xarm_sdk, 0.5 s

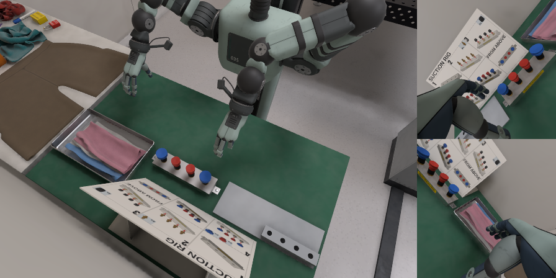R 430 -248 176, -1 0 -100, 100 1 -1, 81, tips 12 -11 103, 18 88 105, 4 90 105, -11 90 102. L 487 114 172, 1 0 -100, -100 -2 -1, 70, tips 12 2 104, 20 -81 105, 5 -80 105, -8 -34 55. Base. Camera 832 267 802, -45 -27 -85, -51 86 -1
right.set_servo_cartesian([430.1, -247.5, 175.9, -179.4, -0.3, 90.7])
right.set_gripper_position(850)
right.move_thumb(12.2, -10.6, 102.9)
right.move_index(17.8, 88.1, 104.6)
right.move_middle(3.6, 89.7, 105.2)
right.move_ring(-10.7, 90.2, 102.2)
left.set_servo_cartesian([486.5, 114.0, 172.4, -179.6, 0.0, -88.9])
left.set_gripper_position(734)
left.move_thumb(12.3, 1.9, 104.4)
left.move_index(19.9, -80.5, 105.5)
left.move_middle(4.9, -80.1, 105.3)
left.move_ring(-8.5, -33.6, 55.2)
base.move(0.0, 0.0, 0.0)

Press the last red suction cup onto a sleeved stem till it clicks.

right.set_servo_cartesian([430.1, -246.6, 176.2, -179.4, -0.2, 90.7])
right.move_thumb(12.2, -10.7, 102.9)
right.move_index(17.9, 89.4, 103.8)
right.move_middle(3.8, 89.3, 104.9)
right.move_ring(-10.6, 90.1, 102.3)
left.set_servo_cartesian([435.2, 165.4, 179.1, -179.8, 0.1, -88.8])
left.move_thumb(12.3, 2.5, 104.4)
left.move_index(19.8, -80.5, 105.5)
left.move_middle(4.8, -80.3, 105.3)
left.move_ring(-8.5, -33.6, 55.3)
base.move(-0.1, -0.3, 0.0)
